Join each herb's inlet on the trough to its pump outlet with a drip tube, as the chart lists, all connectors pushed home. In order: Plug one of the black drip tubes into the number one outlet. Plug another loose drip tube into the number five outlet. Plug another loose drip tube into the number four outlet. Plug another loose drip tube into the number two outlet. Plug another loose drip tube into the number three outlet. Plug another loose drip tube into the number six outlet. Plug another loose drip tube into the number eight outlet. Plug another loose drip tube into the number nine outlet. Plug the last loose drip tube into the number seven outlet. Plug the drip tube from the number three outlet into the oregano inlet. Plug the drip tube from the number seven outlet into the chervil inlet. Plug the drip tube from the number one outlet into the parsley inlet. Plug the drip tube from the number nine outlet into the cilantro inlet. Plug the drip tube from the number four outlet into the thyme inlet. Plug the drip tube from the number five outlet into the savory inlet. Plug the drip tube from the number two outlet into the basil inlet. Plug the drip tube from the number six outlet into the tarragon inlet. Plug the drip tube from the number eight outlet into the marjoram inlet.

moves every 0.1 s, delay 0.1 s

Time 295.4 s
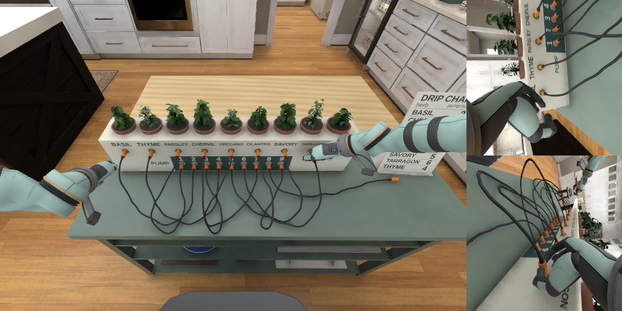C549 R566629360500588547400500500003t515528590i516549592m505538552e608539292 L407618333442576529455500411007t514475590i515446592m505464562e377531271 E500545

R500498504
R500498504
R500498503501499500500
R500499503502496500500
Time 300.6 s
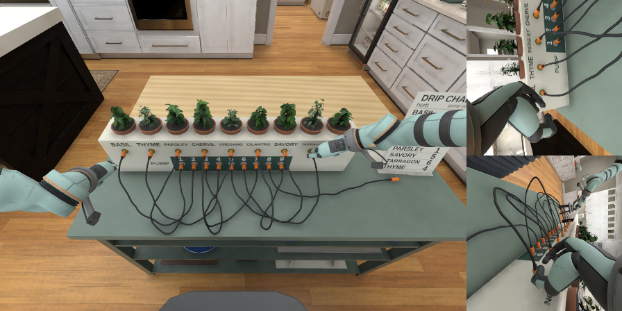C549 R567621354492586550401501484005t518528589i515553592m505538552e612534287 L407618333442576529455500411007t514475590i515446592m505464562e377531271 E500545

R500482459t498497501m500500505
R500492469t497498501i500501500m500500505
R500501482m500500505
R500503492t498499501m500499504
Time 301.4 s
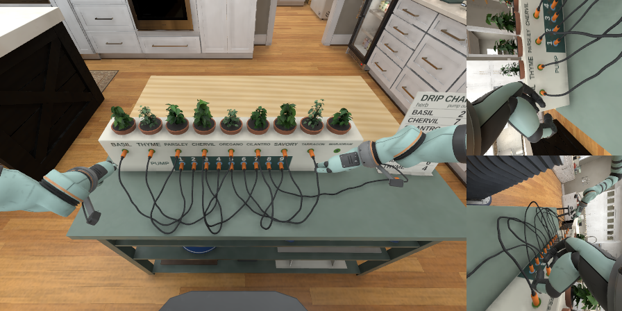C549 R567618340492586550401500483008t515525591i515554592m505537562e618529278 L407618333442576529455500411007t514475590i515446592m505464562e377531271 E500545

B500491500
B500476500
B500461500
B500453500
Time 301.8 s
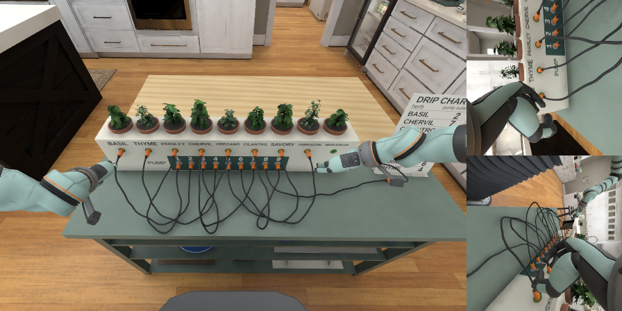C549 R569617340492586550401501483008t515525591i515554592m505537562e622529278 L409619333443577529455500411007t514475590i515446592m505464562e381531272 E500545

B500452499
B500459499
B500473500
B500489500
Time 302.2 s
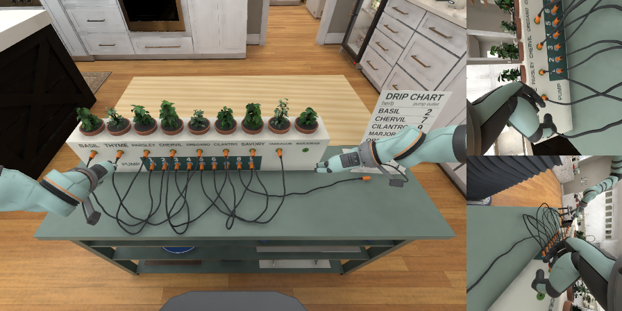C549 R565619341491586550401499483008t515525591i515554592m505537562e614529278 L406617333442576529455500411007t514475590i515446592m505464562e373531271 E500545

hold
hold
hold
hold
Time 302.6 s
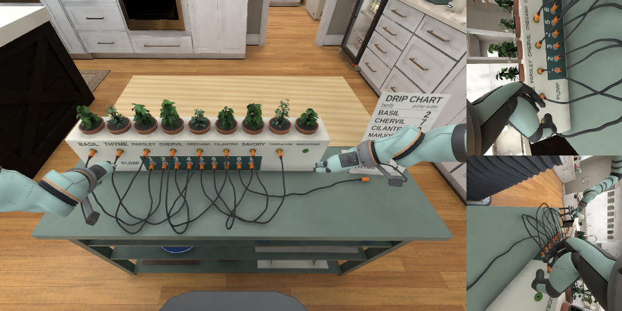C549 R568618340492586550401501483008t515525591i515554592m505537562e620529278 L408618333443577529455500411007t514475590i515446592m505464562e379531272 E500545

hold
hold
hold
hold
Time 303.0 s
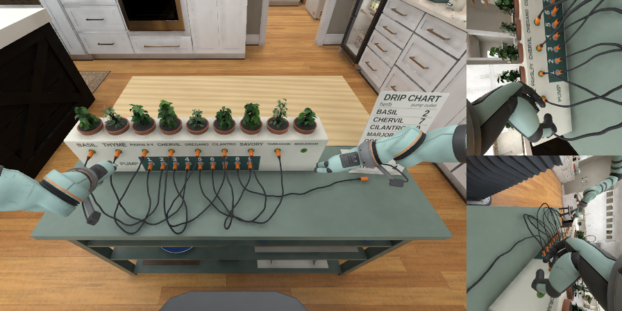C549 R567618340491586550401500483008t515525591i515554592m505537562e618529278 L407618333442576529455500411007t514475590i515446592m505464562e376531272 E500545

R509503501501503500500t500503500i500497500
R523510504501507500500t500505500i500495500
R535516507501511500500
R542520509502513500500i500496500
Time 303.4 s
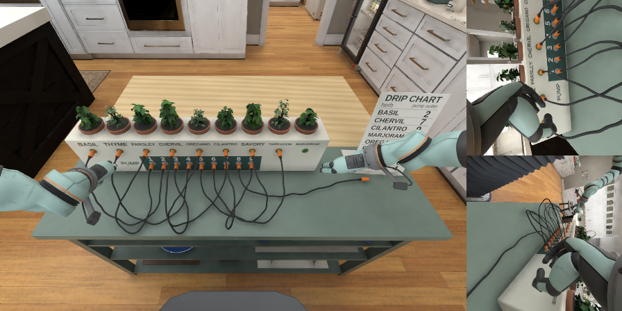C549 R576622343496586551400500493003t515528591i515550592m505537562e621533276 L407618333442576529455500411007t514475590i515446592m505464562e377531272 E500545

R545521509502514499500
R545521509502514499500t500502500i500498500
R545521509503515499500t500499499i500498499
R545521509503515499500t500504497i501494497m500500498
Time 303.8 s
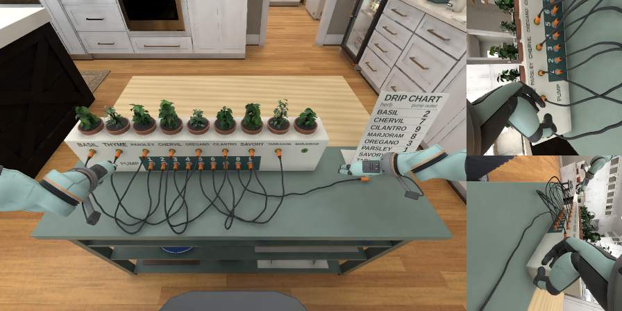C549 R596633347508584553401501514000t515530590i515548592m505537562e625543272 L407618333442576529455500411007t514475590i515446592m505464562e377531272 E500545

R545521509502515499500t500500499i500499500m499500500
R544522511502514499500t500503499i500497499m500500499
R541522516503514499500t500500502i499503502m500500501
R535522520503514499500m500500501
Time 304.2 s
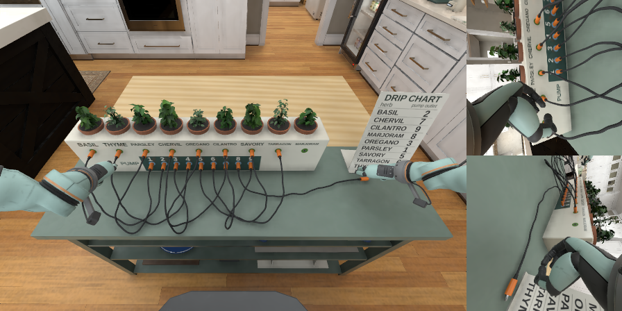C549 R616643353520583552406500535000t515532589i516545591m505537561e624554273 L407618333442576529455500411007t514475590i515446592m505464562e377531272 E500545

R521516521502511499500t500499501
R507509518502507499500i500501500
R500503510
R499499503
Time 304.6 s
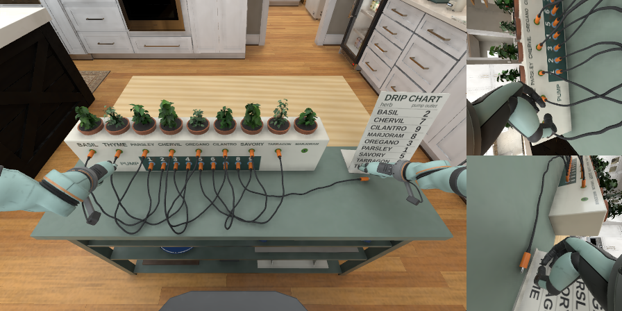C549 R622648360526582551411500545000t515531590i515548592m505537562e620562277 L407618333442576529455500411007t514475590i515446592m505464562e377531271 E500545

R499498500500501500500
hold
hold
R499502501
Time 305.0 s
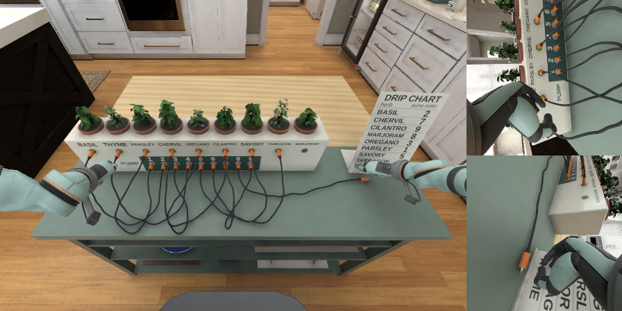C549 R622648361526582551411500546000t515531590i516548592m505537562e620562277 L407618333442576529455500411007t514475590i515446592m505464562e377531272 E500545

R498506503
R496509504
R496512503
R497513500
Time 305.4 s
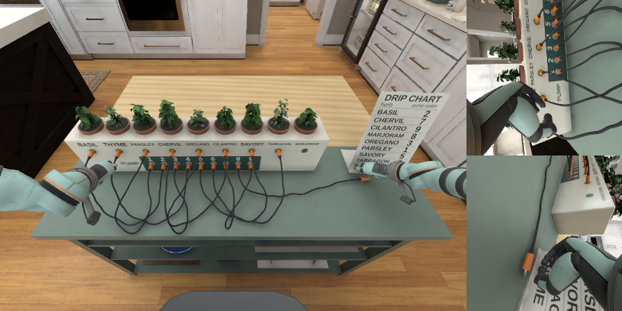C549 R621653362526582551411500545000t515531590i516548592m505537562e617567279 L407618333442576529455500411007t514475590i515446592m505464562e377531272 E500545

R499512495
R500506489
R500503483
R501502480t504499502
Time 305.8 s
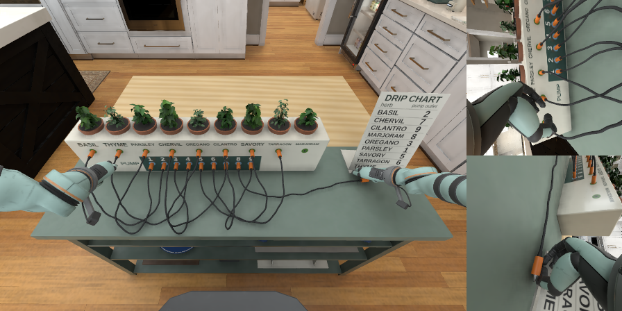C549 R621656359527582551411501546000t513532590i516548592m505537562e619569277 L407618333442576529455500411007t514475590i515446592m505464562e377531272 E500545

R500499482t502499501
R500499486
R500498490
R499491494500501500500e504491498
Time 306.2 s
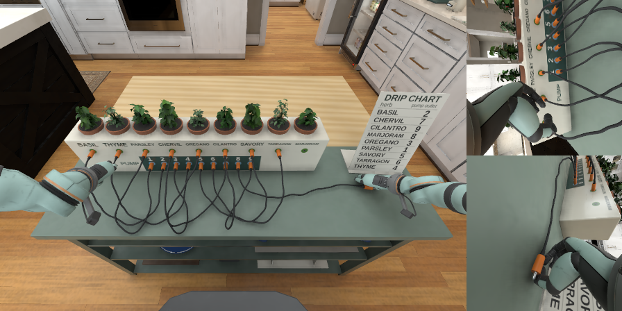C549 R621656353526582551411500546000t515531591i516548592m505537562e623567272 L407618333442576529455500411007t514475590i515446592m505464562e377531272 E500545

R499485498501504500500t500497500i500503500
R500487499501509499500t499494500i499507500
R499492499501515499500i499506500
R499494499501517499500
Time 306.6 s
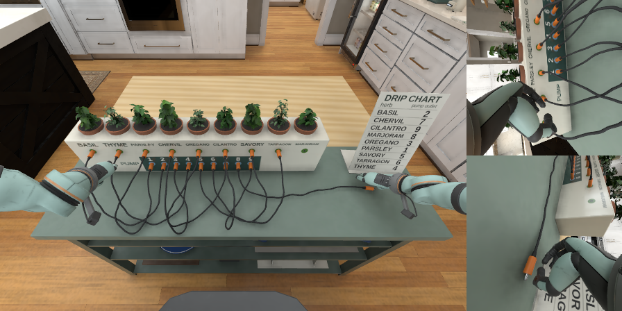C549 R621652353534581548418501558006t515526591i515553592m505537562e626564267 L407618333442576529455500411007t514475590i515446592m505464562e377531272 E500545

R499494499500517499500t500498500
R499494499500518499500
R499494499501518499500
R501494498502518498500
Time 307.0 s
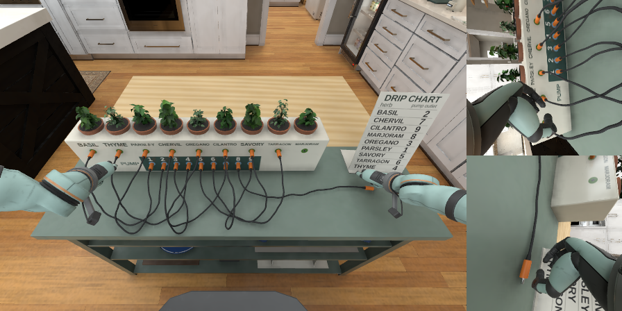C549 R621650352546581537436502577008t514525591i515554592m505537562e627573259 L407618333442576529455500411007t514475590i515446592m505464562e377531272 E500545

R500494498502518498500
R500494499501518498500
R499495499501518499500
R499495499501518499500
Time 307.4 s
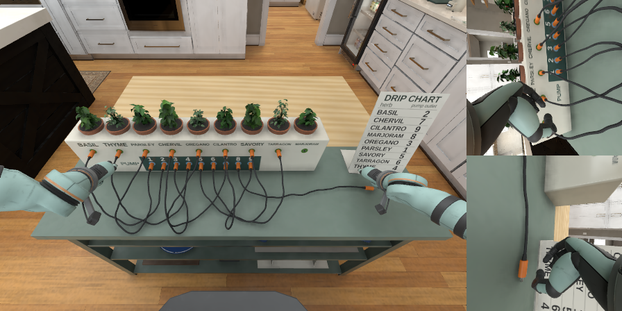C549 R622649351556580523460501592008t514525591i515554592m505537562e624582255 L407618333442576529455500411007t514475590i515446592m505464562e377531272 E500545

R499495498501518498500
R498495497501517498500
R499495497501517498500
R499495497501518498500
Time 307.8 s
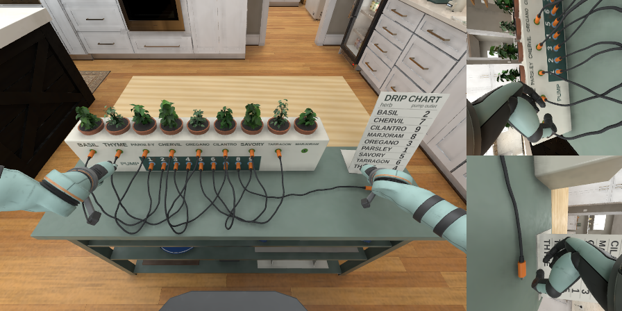C549 R622647350562578508486501599008t514525591i515554592m505537562e620589256 L407618333442576529455500411007t514475590i515446592m505464562e377531272 E500545

R498496497501518498500
R498499497501518498500
R499501498500517498500
R499502499500512499500
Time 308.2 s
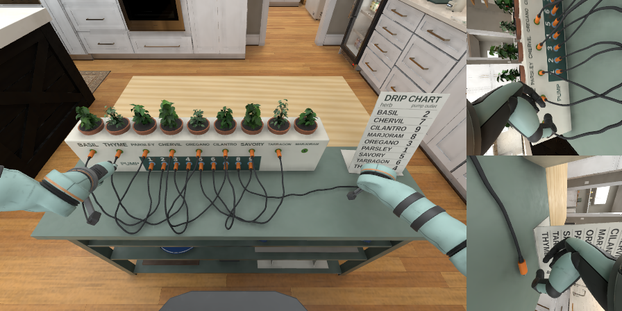C549 R622647348563577494510500600008t514525591i515554592m505537562e615595258 L407618333442576529455500411007t514475590i515446592m505464562e377531272 E500545

R499503499500507499500
R499502499
R500500499500501499500
hold
